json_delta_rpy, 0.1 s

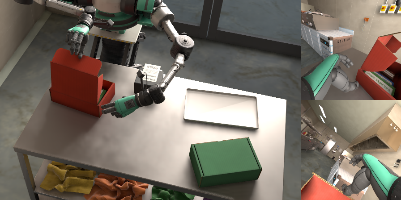R 566 32 306, 79 4 -62, 62 2 79, 71, tips 15 3 122, 24 89 125, 6 89 125, -9 40 66, -21 40 60. L 624 189 103, -29 -68 -68, -85 51 -15, 54, tips 15 -12 124, 24 -81 125, 6 -81 126, -10 -40 66, -21 -39 59. Base. Camera 1796 602 1474, -67 -14 -73, -25 97 5

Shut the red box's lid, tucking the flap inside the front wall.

{"right": {"grip": 0.75, "thumb": {"thumb_x": 0.1, "thumb_y": 0.9, "thumb_z": -0.7}}, "left": {"position": {"x": 1.2, "y": -3.1, "z": -5.2}, "rotation": {"roll": 1.9, "pitch": -2.0, "yaw": -2.7}, "grip": 0.57, "middle": {"middle_x": 0.0, "middle_y": -1.6, "middle_z": -0.1}}}
